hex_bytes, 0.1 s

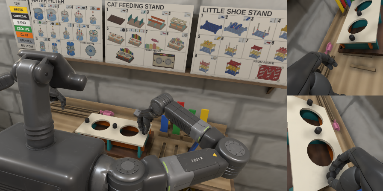R 22 599 785, 1 100 1, -50 0 87, 12, tips 15 32 124, 24 59 126, 7 60 125, -10 43 56, -22 41 51. L -436 560 889, 0 100 0, -88 0 -48, 70, tips 15 -4 125, 23 -89 126, 6 -90 126, -10 -40 66, -22 -39 60. Base. Camera 1510, 2 47 88, 100 -3 0

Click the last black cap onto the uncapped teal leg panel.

7F98007E3800800800FF98008008008008008008008008008008008008008008007FE7FD802800800800448800800800800800800800800800800800800800800800800800800
